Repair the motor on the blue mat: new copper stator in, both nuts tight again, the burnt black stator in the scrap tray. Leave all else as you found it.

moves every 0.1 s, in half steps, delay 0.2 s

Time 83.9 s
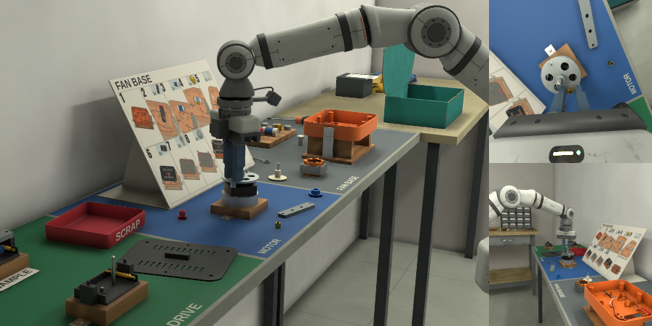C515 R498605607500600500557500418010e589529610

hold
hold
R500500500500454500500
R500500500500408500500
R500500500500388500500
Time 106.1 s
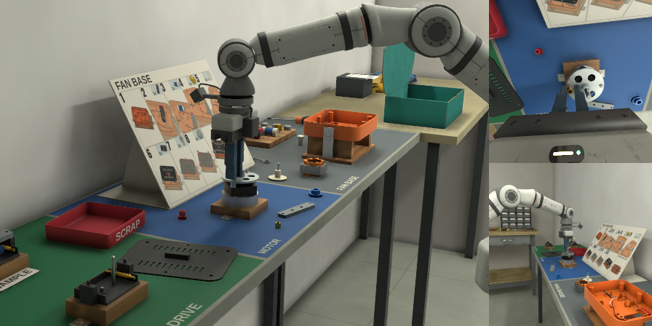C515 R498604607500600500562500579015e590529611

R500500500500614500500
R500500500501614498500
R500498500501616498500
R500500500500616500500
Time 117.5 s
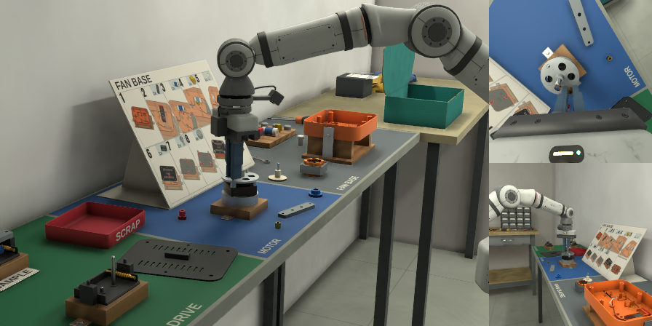C515 R498604607500600500564500423009e590529610

R500498500500384500500
R500498500500384500500
R500498500500386500500
R500498500500386500500
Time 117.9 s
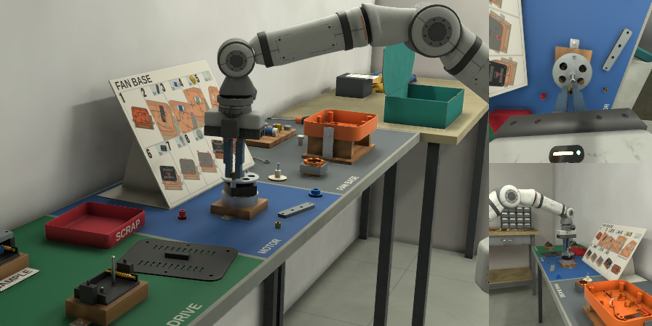C515 R498604607500600500600500497009e590529610

R500500500500384500500
R500500500500384500500
R500498500500388500500
R500500500500408500500
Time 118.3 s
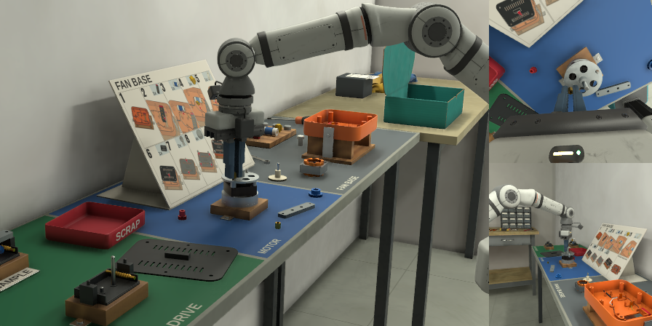C515 R498604607500600500570500572009e590529610

R500500500500432500510
R500500500500462500507
hold
hold
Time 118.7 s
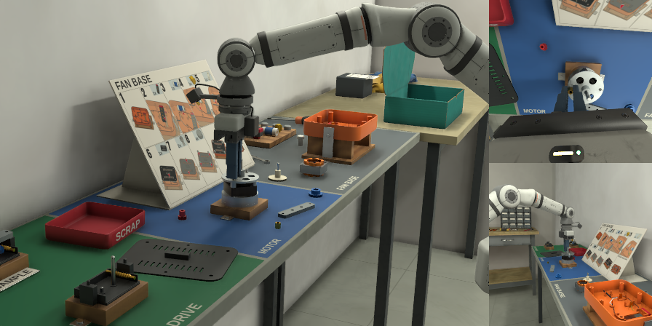C515 R498604607500600500525500597018e590529610

R503498499500508500500
R502498501500546500500
R500498500500588500500
R500500500500612500500
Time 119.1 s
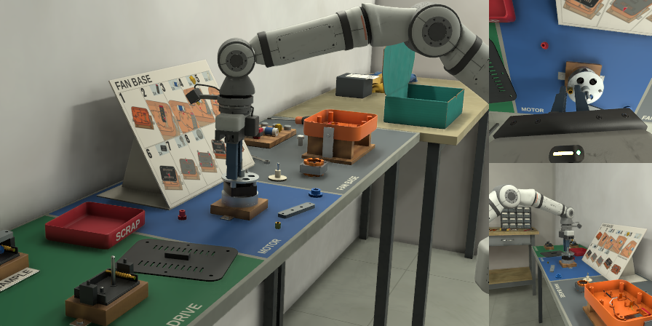C515 R498604607500600500537500593016e590529610

R500500500500616500500
R500500500500616500500
R500500500500614500500
R500500500500614500500
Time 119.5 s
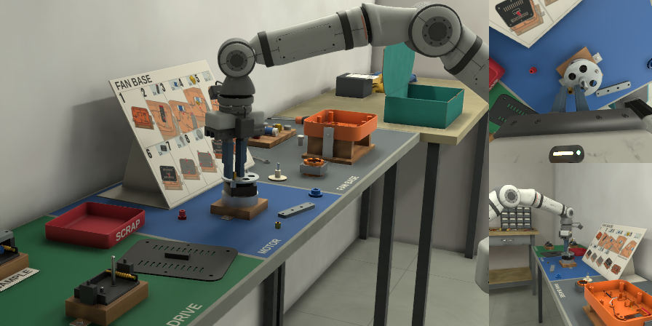C515 R498604607500600500593500537016e590529611

R500498500500616500500
R500498500500616500500
R500500500500616500500
R501500498500616500500
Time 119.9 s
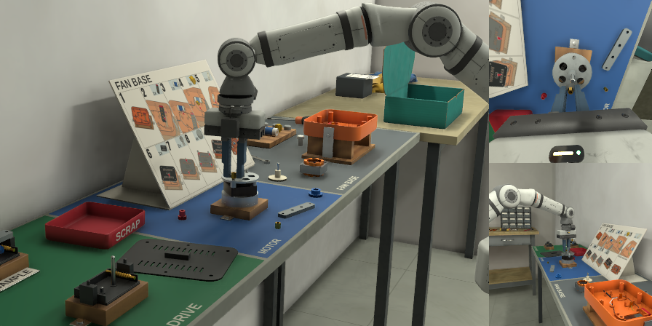C515 R498604608500600500590500456016e590529611

R501500498500616500500
R500498500500614500500
R500498500500614500500
R500500500500616500500
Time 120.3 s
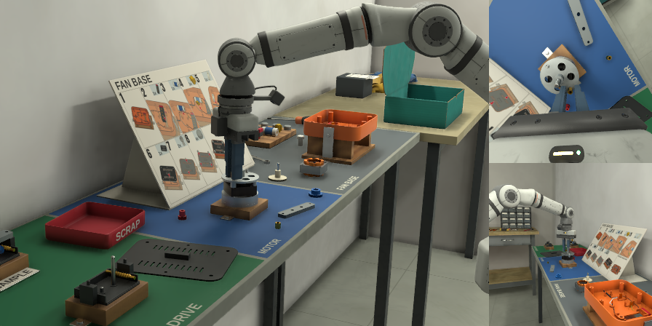C515 R498604607500600500527500404016e590529610

R500500500500616500500
R502500501500616500500
R502500501500614500500
R500500500500614500500
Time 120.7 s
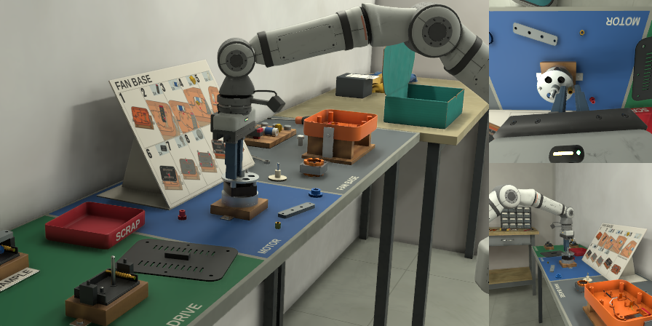C515 R498604607500600500446500416016e590529610

R500500500500616500500
R500500500500616500500
R500498500500616500500
R500500500500616500500
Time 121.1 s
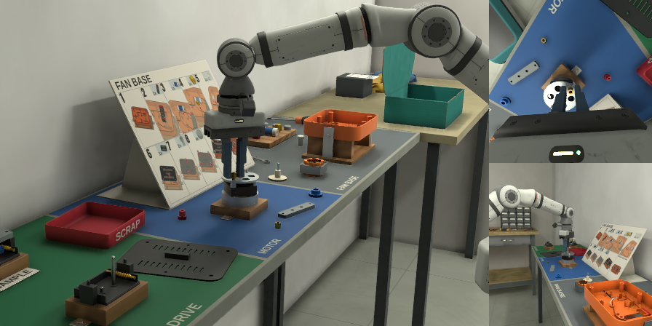C515 R498604607500600500401500483016e589529610

R500500500500612500500
R500500500500592500500
R500500500500568500500
R502500501500538500500
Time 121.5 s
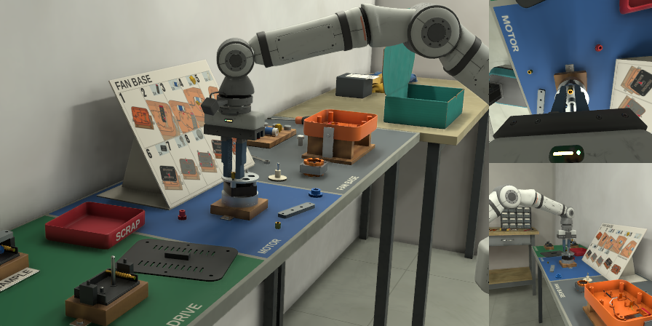C515 R498604607500600500418500557016e589529610

hold
R501498498
R501498498500498500484
hold
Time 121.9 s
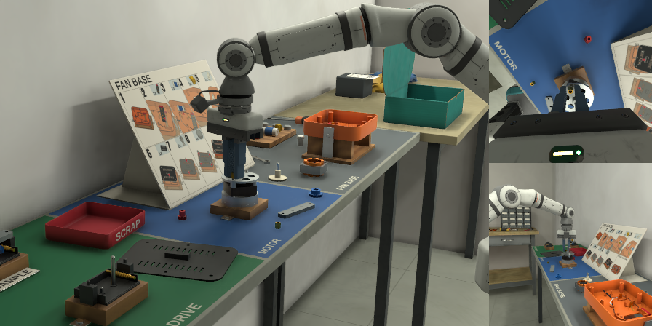C515 R498604608500600500428500570016e589529611

R500500500
R500500500500500500500
hold
hold
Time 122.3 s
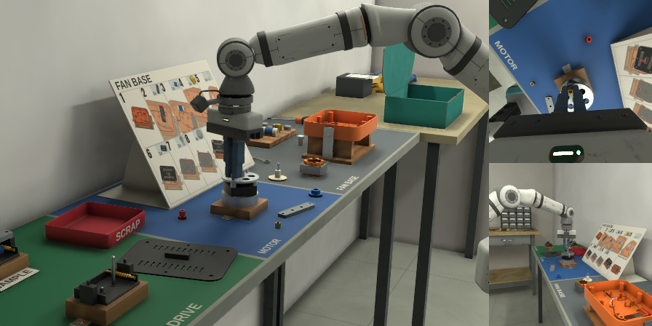C515 R498604607500600500428500569009e589529611

R500500500500458500500
R500500500500414500500
R500500500500394500500
R500500500500394500500
R500498500499394502500
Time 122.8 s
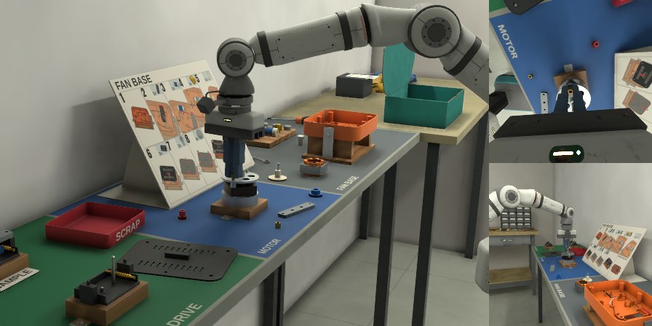C515 R498604607500600500407500537009e589529610

R501498498497394501500
R501498498498392499500
R500498500500392500500
R500498500500394500500
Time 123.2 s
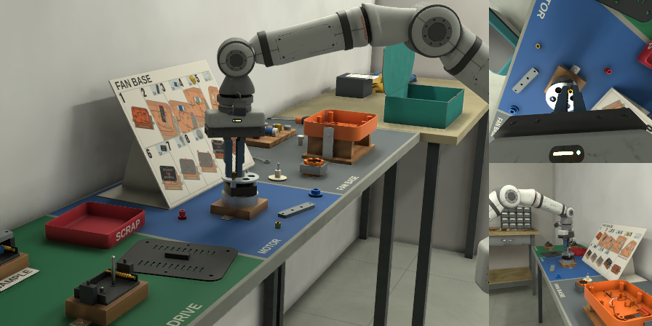C515 R498603607500600500408500461009e590529610

R502496501500394500500
R500496500500394500500
R500498500500396500500
R500498500500412500500
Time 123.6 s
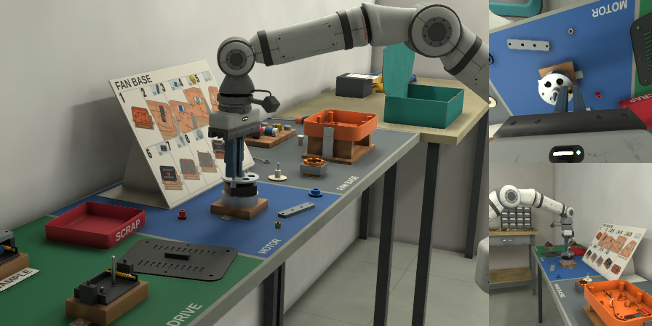C515 R498603607500600500461500408009e590529610

R500498500500434500500
R500498500500464500500
hold
hold
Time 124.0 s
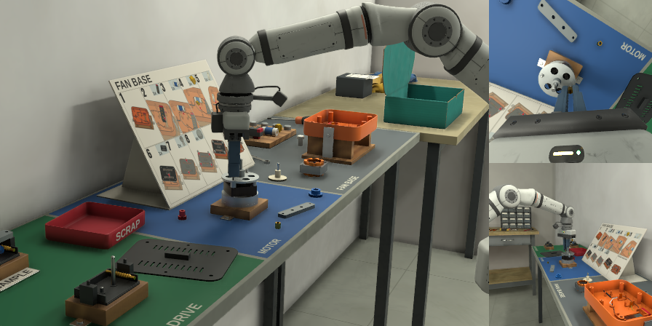C515 R498603607500600500517500402009e590529610

R503498499500500500500
hold
hold
R500482496500496500500
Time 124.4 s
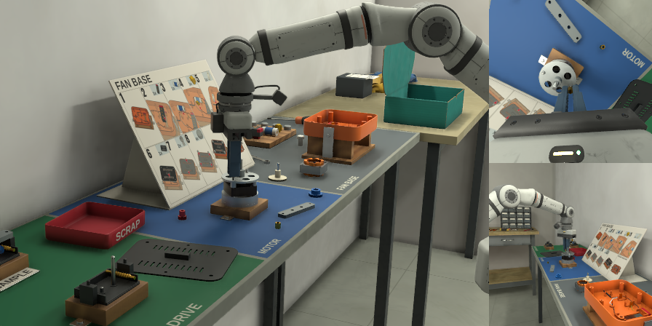C515 R498603607500600500520500402009e590528610

R501466489500492500500
R508472474500480500500
R511494460500470500500
R512510451500464500500
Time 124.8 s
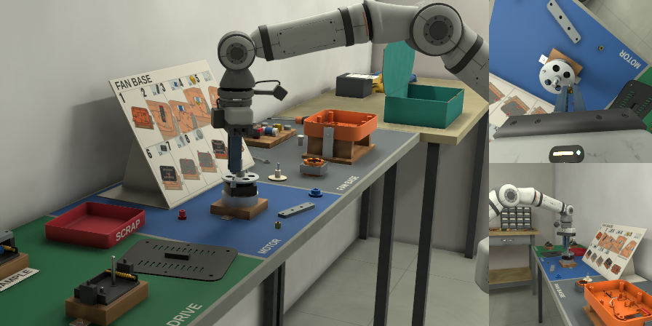C515 R498598606500600500524500403009e591527609

R512514451500464500500
R512518451500462500500
R512522454500462500500
R510528458500464500500
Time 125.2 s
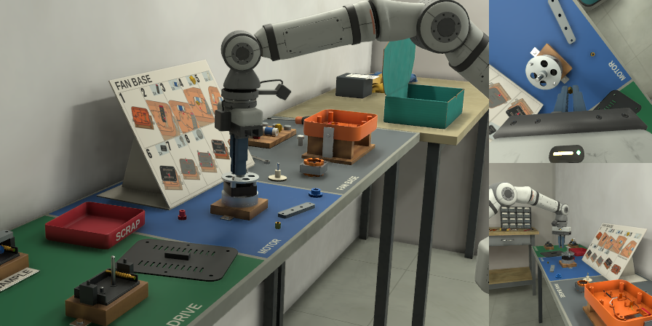C515 R501600596500600500548500412009e592526605

R509532464500464500500
R508538470500464500500
R506542473500464500500
R505546480498466499500
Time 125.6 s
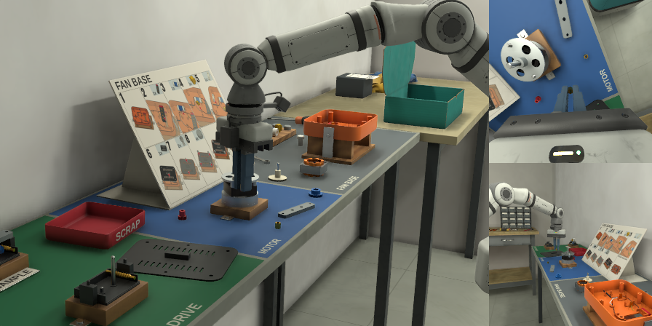C515 R503607587500600500572500431009e592526601

R503550486498470499500
R502550492500480500500
R502546497500488500500
R501536498
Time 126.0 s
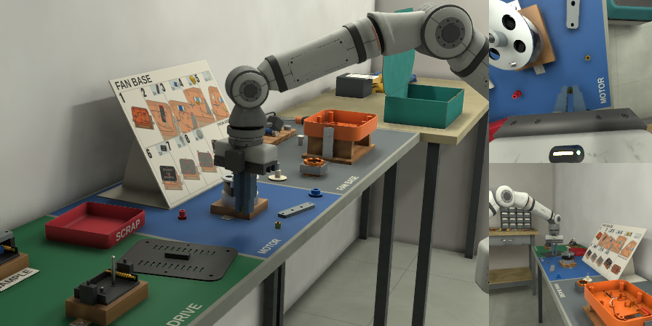C515 R504616584500600500584500447009e590529599

R500524500499500502511
R500510500
R500504500500500500500
hold
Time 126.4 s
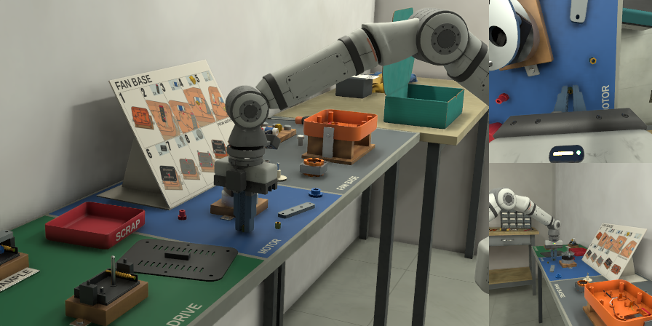C515 R504623583500600500586500449013e589531599

hold
hold
R500476500501498503500
R497452501502494508500
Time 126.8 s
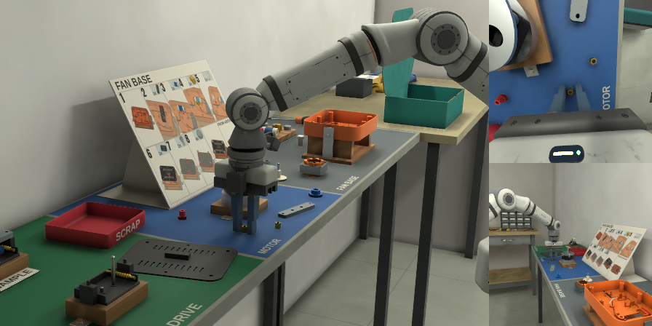C515 R504624583500600500586500449020e589531599

R497442501505486515500
R496450502511478518500
R495458504512472519500
R494464506514470520500
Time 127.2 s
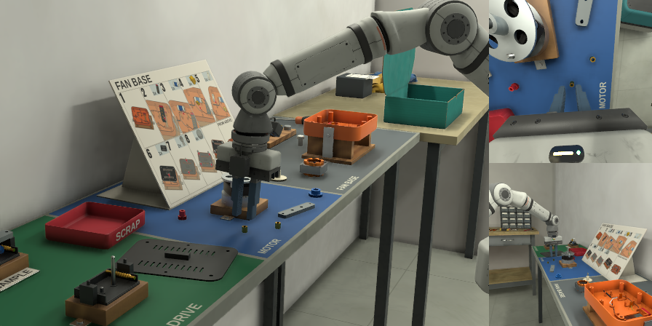C515 R503614584491600503590510458020e595524599

R496468507514470520500
R496470507514470520500
R495470509515468518500
R494470510515468518500
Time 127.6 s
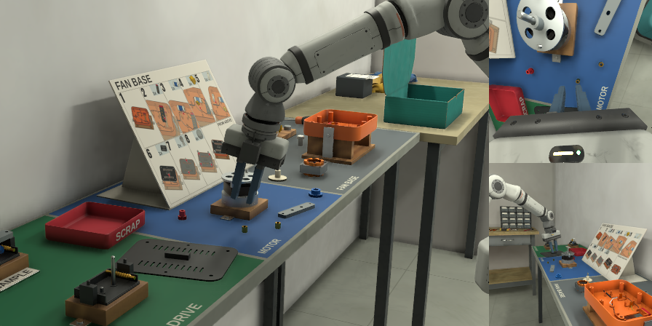C515 R502606585476596510595526480020e602517598

R496470511516470516500
R497472514516470516500
R495474513516470516500
R497474514516470516540
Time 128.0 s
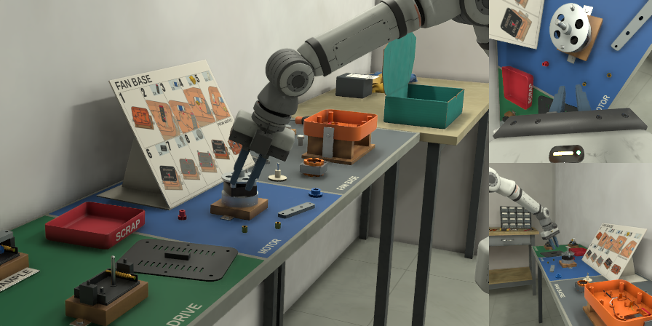C515 R501600587462591513592538506020e608512599

R497474517517470514540
R496474519517470514540
R495474520519470515538
R497476521519470515500
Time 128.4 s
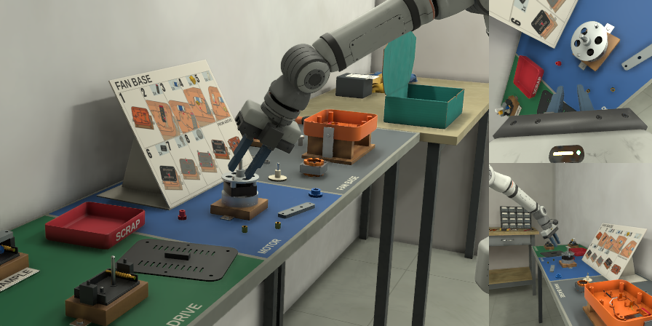C515 R500595591449585514584546531035e613507601

R499476522518470513500
R498478524518468513500
R497478526520468514500
R498480529520470514500
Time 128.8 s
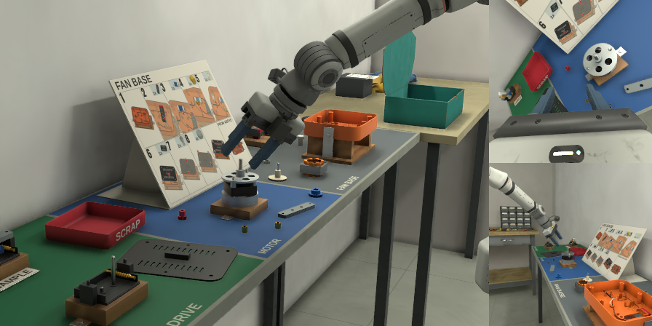C515 R500590596436576511567547558064e619504604

R499480530520472514500
R498480531521470512500
R498482531521470512500
R499486530521470512500
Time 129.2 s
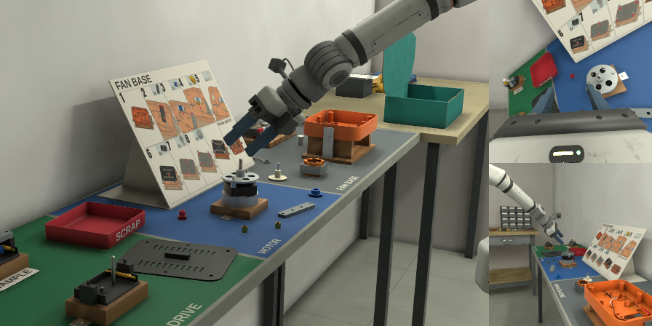C515 R499586601428569508550543575064e623501607

R500488528521470512500
R499490527520470509500
R498494524520470509500
R499496522520470509500
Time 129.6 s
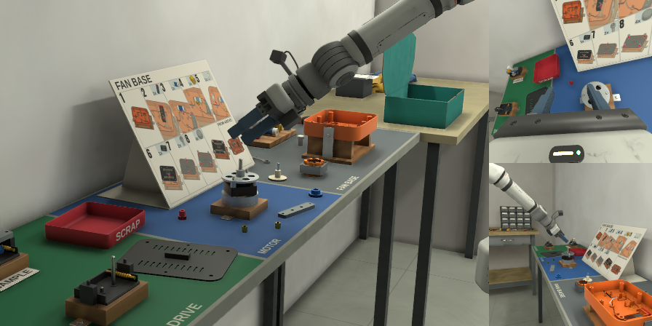C515 R499583607422562501528534590064e625499611

R501500519520470509500
R500504516521468507500
R499510513521468507500
R500512512519468506500
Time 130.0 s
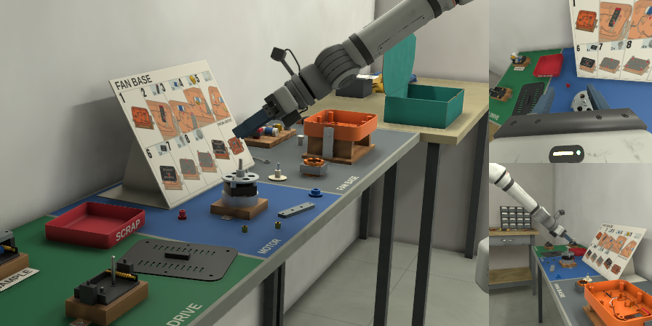C515 R499584612419557491502519598064e626499614

R501516510519468506500
R501520507518468505500
R502530505516468504500
R502540505514470503500
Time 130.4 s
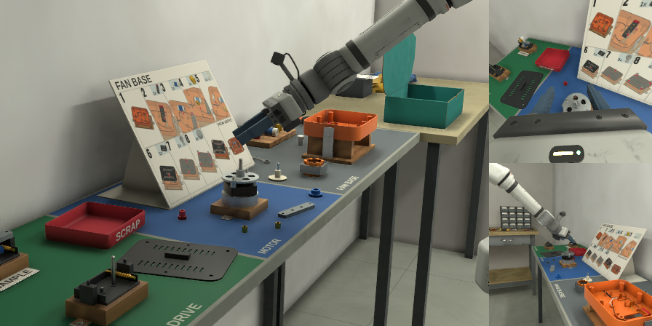C515 R499587613419556481481507598064e623501617

R502548504509480500500
R501546503504492498500
R500528500
R500510500
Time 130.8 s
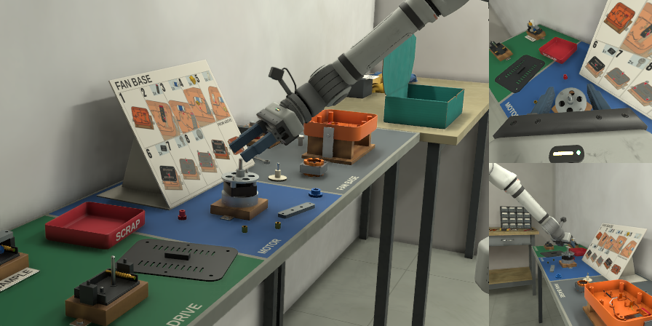C515 R500597614423557473467500594064e618504620

hold
hold
hold
hold
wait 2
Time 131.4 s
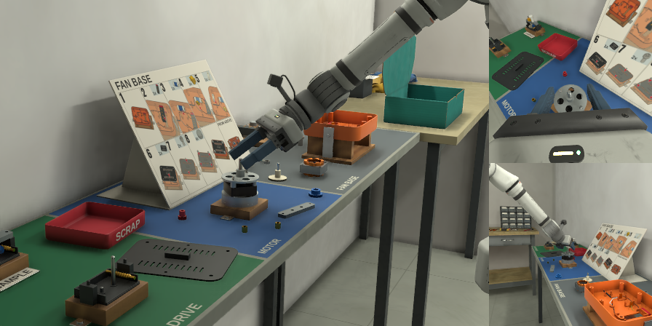C515 R500597614423557473467500594064e617504620

hold
R502510497500498500462
R505522496
R504526498
R501522498
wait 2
